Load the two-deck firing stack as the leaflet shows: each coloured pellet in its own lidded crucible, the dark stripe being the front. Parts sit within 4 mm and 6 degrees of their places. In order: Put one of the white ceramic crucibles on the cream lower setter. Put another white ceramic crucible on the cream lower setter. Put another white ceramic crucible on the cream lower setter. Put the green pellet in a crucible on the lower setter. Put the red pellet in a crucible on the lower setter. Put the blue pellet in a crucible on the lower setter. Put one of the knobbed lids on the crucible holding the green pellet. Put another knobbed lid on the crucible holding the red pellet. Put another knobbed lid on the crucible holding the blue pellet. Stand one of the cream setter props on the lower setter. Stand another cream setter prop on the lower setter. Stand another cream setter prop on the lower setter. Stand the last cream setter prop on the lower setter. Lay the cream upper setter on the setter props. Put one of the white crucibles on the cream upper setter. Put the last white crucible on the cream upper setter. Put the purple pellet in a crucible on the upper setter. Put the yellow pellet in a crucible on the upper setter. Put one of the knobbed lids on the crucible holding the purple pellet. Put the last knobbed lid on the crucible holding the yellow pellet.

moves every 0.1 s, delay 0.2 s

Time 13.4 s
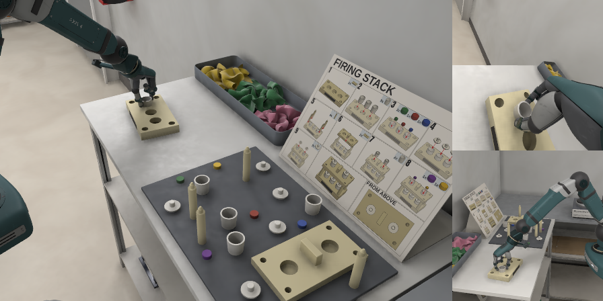C536 R438660541500600500553500585020t515522625i515570626m506544567e388556454

R507462484500503500500t500492500i500508500m500500505
R513461472500506500500m500500505
R519470460500508500500
R523480452500510500500m500500502
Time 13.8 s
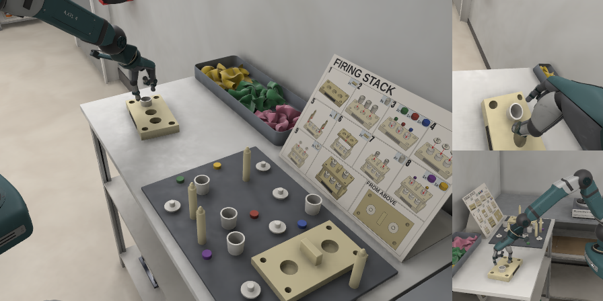C536 R440648536500600500555500583036t515511625i515582626m506544571e384551445

R525489447499511500500m500500501
R526494446499511500500t500501500
R527496446499512500500
R527497446499512500500
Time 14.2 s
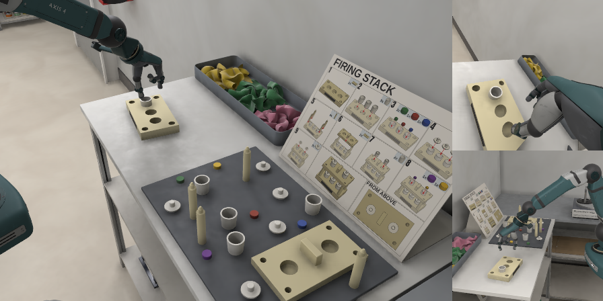C536 R448641517500600501567500574037t515511625i515582626m506544574e380546433

R527497444499513500500
R527497444499513500500
R528496444499514500500
R528496444499514500500
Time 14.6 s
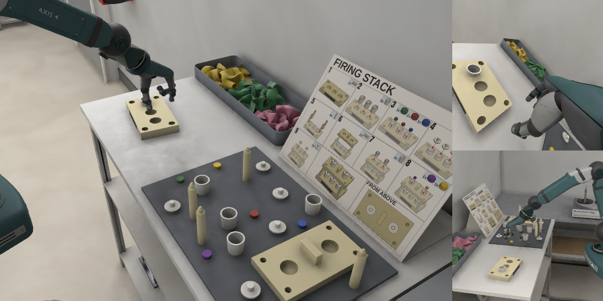C536 R457639498500600501577500563036t515511625i515582626m506544574e378545427

R527496443499514500500
R527496443499514499500
R527497443499514499500
R528497443499514500500
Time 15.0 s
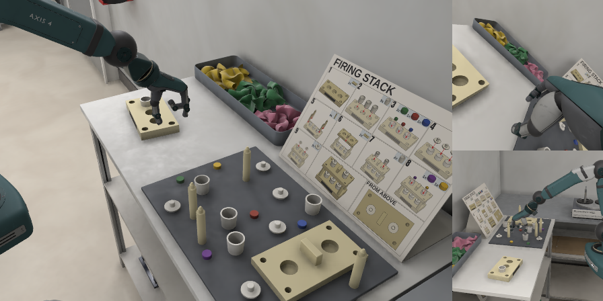C536 R467638477499600500588500547036t515511625i515582626m506544574e376544422

R528496442499514500500
R527496442499514500500
R526497443499514499500
R527497442499513499500
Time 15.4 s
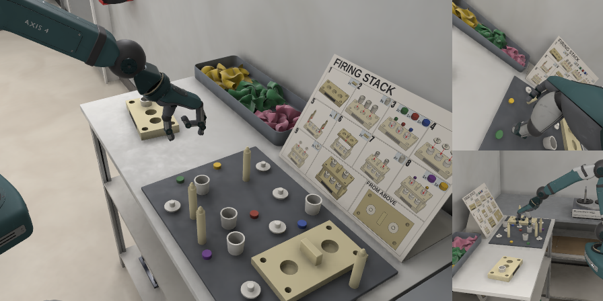C536 R478636455499600500596500529036t515511625i515582626m506544574e376544419

R526496442499513500500
R526496442500513500500
R526498442500513500500
R526501443499512499500
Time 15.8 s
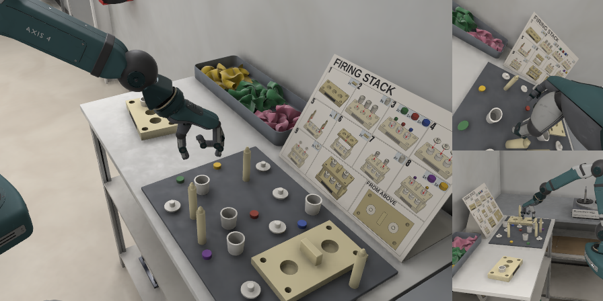C536 R488634433500600500599500510036t515511625i515582626m506544574e381544417

R525509444499511499500
R523519447499510500500
R519533456499508500500
R514543467499505499500
